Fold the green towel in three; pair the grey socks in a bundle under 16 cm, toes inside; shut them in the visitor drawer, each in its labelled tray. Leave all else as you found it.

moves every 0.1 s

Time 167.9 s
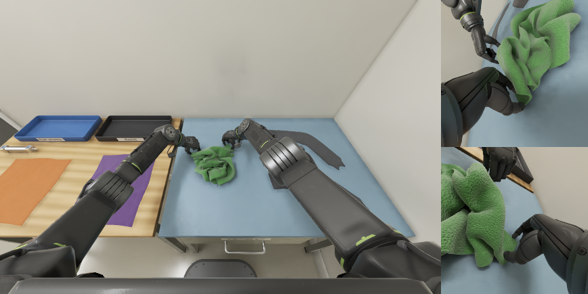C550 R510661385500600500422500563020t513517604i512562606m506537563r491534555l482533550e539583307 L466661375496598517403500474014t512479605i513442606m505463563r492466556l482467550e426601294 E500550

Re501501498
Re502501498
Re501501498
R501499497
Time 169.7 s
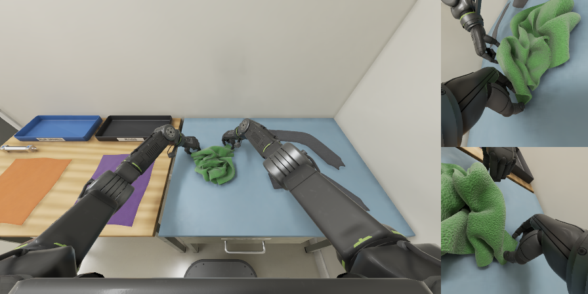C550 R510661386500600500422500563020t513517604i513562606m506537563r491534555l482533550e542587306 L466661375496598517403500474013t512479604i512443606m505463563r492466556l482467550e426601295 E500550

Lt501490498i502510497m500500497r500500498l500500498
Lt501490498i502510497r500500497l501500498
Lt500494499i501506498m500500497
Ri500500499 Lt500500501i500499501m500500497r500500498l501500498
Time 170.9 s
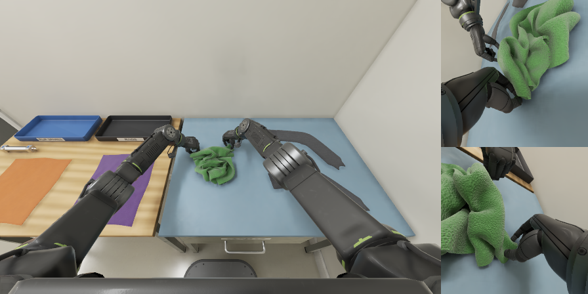C550 R510661386500600500422501563012t513521605i513554605m506537563r491534555l482533550e542587306 L466661375496598517403500474000t513468603i514454603m505462554r492466549l482466544e427602295 E500550

Rt500506499i501495500 Li502509497
Rt500507499i500495500 Lt501490497r500499499l500499499
Rt500507500i500495500
Ri500495500
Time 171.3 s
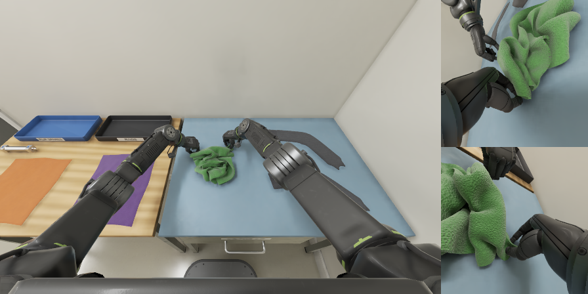C550 R510661386500600500422500563004t512526604i513548606m506537563r491534555l482533550e542587306 L466661375496598517403500474000t514468603i515454604m505462553r492465548l482465543e426602295 E500550

Rt501505500i501495500 Li501510496r499499499
Rt501506499i501494499 Lt500489496
Rt500507499i501494498
Rt500503499i501494498
Rt501505499i501496499
Rt501511497i502490497m500500498r500500499l500500499
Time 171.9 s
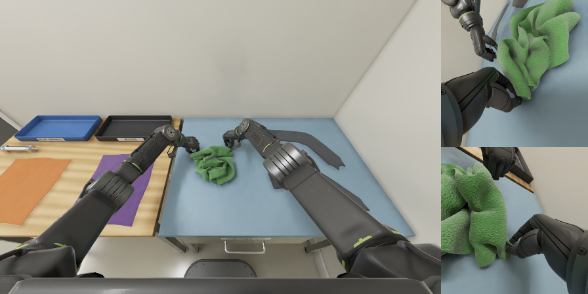C550 R510661386500600500422500563000t512528605i514545606m506537563r491534555l482533550e542587306 L466661375496598517403500474000t514468603i514454604m505462553r491464547l482465543e426602295 E500550

Rt502517494i503485494m500500497r500500497l500500498
Rt502519494i503483493
Rt502519493m500500497l501500498
Rm500500497r500500498l501500498
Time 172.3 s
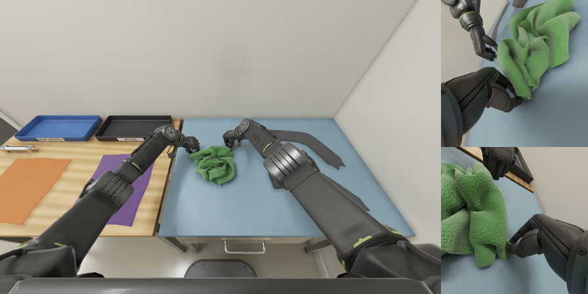C550 R510661386500600500422500563000t513529605i514544606m506537559r492534553l482533548e542587306 L466661375496598517403500474000t514468603i514454604m505462553r491464547l482465543e426602295 E500550

Rr500500498
Rm500500497r500500498l500500498
Rr500500498l500500498
Rm500500498r500500498
Rm500500498r500501498l500500498
Rm500500498r500501498
Rl500501499
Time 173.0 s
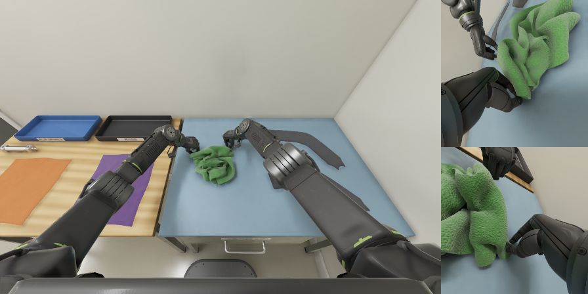C550 R510661386500600500422500563000t513529605i514544606m506537554r492535548l482533544e542587306 L466661375496598517403500474000t514468603i514454604m505462553r491464547l482465543e426602295 E500550

Rm500501498r500501499
hold
R501495498l500501499 L500494499
R501484499r500501499 L500484499
R501473498 L501473499
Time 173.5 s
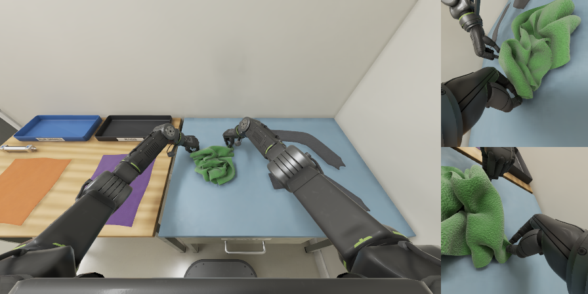C550 R510659386500600500422500563000t513529605i514543606m506538552r492536547l482535543e545589305 L466659375496599517403500474000t513468603i514454604m505462553r491464547l482465543e426601294 E500550

R501465496 L501464499
R501463495 L501463498
R501466497 L500466498
R500475498 L500476499
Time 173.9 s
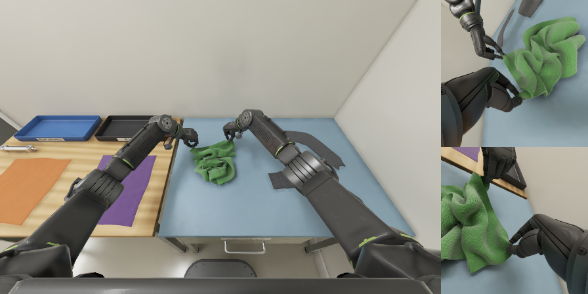C550 R510646385500600500422500563000t512530605i514544606m506538552r492536547l482535542e556592304 L466646375495598517403500474000t513468603i514454604m505462553r491464547l482465543e421599294 E500550

R500486498 L500486499
hold
R501498498 L500498499
hold
hold
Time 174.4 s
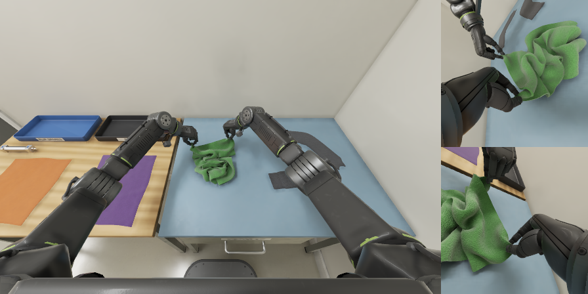C550 R510644385500600500422500563000t512530605i514544606m506538552r492536547l482535542e558592304 L466644375496598517403500474000t514467603i514454604m505462553r491464547l482465543e420598294 E500550

hold
hold
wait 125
R504486501504503503500 L501486503502495496500
R508473504507505506500 L501473508504490492500
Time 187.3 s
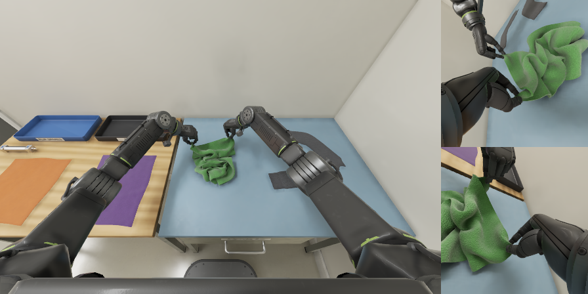C550 R511641386498600502423497564000t512530605i514544606m506538552r492536547l482535542e559592303 L466642376497598518404503471000t513467603i514454604m505462553r491464547l482465543e420598294 E500550

R512463505509507508500 L502463511505486488500
R514460506510508509500e527500494 L502460512505485487500
R513459506511508509500i503483493 L501459513506484486500
R513459507511508509500 L501459514506484486500
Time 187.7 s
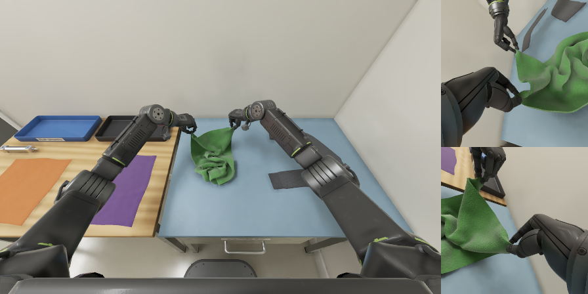C550 R514629389490599514430483569000t512530605i514544606m506538552r492536547l482535542e569594301 L467630380508597524412517457000t513467603i514454604m505462553r491464547l482465543e416598293 E500550

R513459507511508509500 L502459513506484486500
R513459507510508510500 L502459513506485487500
R513459507510508510500 L501459513506485487500
R512459506511508509500 L501459513506484486500
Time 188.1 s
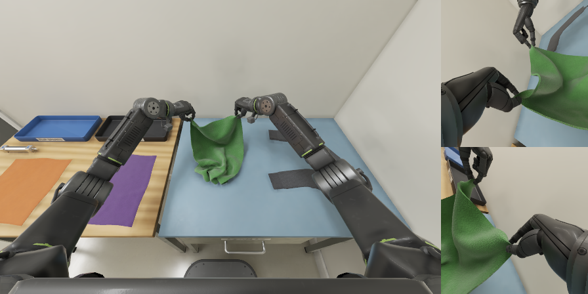C550 R519613392480594529441465573000t512530605i515543606m506538552r492536547l482535542e575594299 L468613386519592534428536441000t513467603i514454604m505462553r491464547l482465543e415598292 E500550

R513458507511508509500 L502457513506484486500
R512456507511508509500 L502456513506484486500
R513452507511508509500 L503452514506485487500
R513447507511508509500 L503447514506485488500
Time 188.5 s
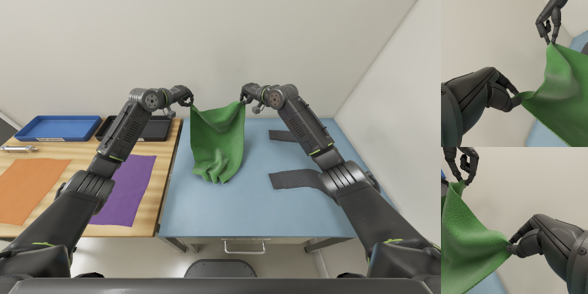C550 R523597396474586544453449572000t512530605i515543606m506538552r492536547l482535542e579594297 L469597392527586544448551432000t512467603i514454604m505462553r491464547l482465543e416597293 E500550

R512443507509507507500 L503442513506488490500
R510441506508506506500 L502439512506490492500
R509439505506505504500 L502439510505493494500
R508438505505504503500 L502438509505495496500
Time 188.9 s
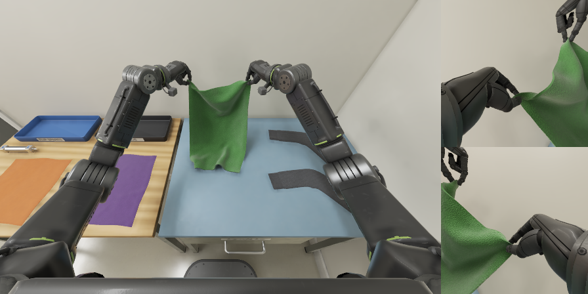C550 R527576399472580553462440570000t512530605i515544606m506538552r492536547l482535542e580589300 L470576397529580552461560430000t512467603i514454604m505462553r491464547l482465543e420592298 E500550

R507438504504503502500 L502438508504496498500
R507438504504503502500 L501438508504497498500
R507438504504503502500 L502437507504497498500
R507439504505503502500 L501439507504497498500
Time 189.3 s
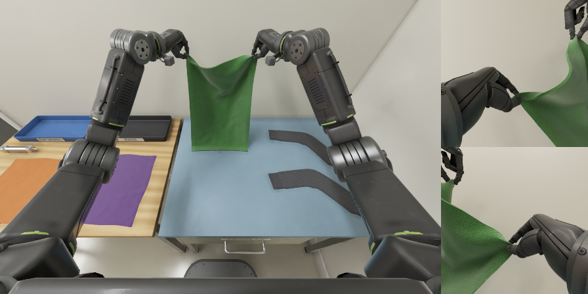C550 R530553401472577558466436569000t512530605i515544606m506538552r492536547l482535542e579579305 L470553401529577557465564431000t512467603i514453604m505462553r491464547l482465543e424581305 E500550

R506446503504503502500 L502446506504497498500
R505456501 L501456504
R503472500502501501500 L501472502502499499500
hold
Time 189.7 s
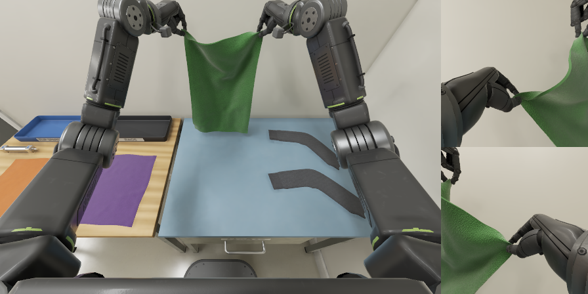C550 R531540402472575560469433568000t512530605i515544606m506538552r492536547l482535542e577570308 L471540403529575560468566432000t512467603i514453604m505462553r491464547l482465543e427571309 E500550

hold
L500499499501499500500
hold
hold
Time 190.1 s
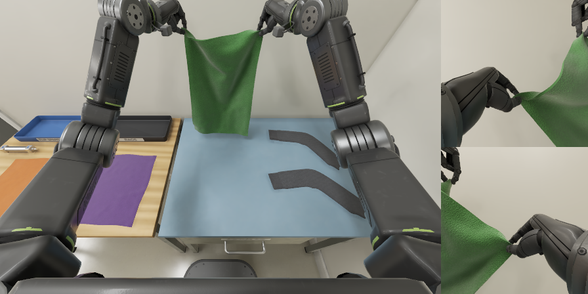C550 R531539402472574561469433567000t512530605i515544606m506538552r492536547l482535542e577569308 L471539403528574561469567433000t512467603i514453604m505462553r491464547l482465543e427571309 E500550

hold
hold
hold
L499500498
